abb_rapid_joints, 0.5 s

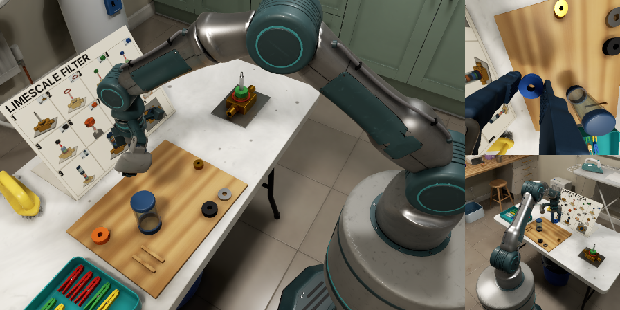R joints -33 47 79 1 54 -42, 579 353 105, -1 1 -100, -96 27 1, 39. Torso joints 106. Base. Camera -48 597 876, 49 -43 -76, -66 -75 0
MoveAbsJ [-32.5,46.6,79.0,0.8,54.3,-42.1], vmax, fine, tool0;
g_MoveTo 38.9;
Set_torso [106.0];
Set_base [0.0,0.0,0.0];

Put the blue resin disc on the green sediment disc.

MoveAbsJ [-20.1,38.9,89.0,0.2,52.4,-54.2], vmax, fine, tool0;
g_MoveTo 31.2;
Set_base [0.0,0.2,0.0];
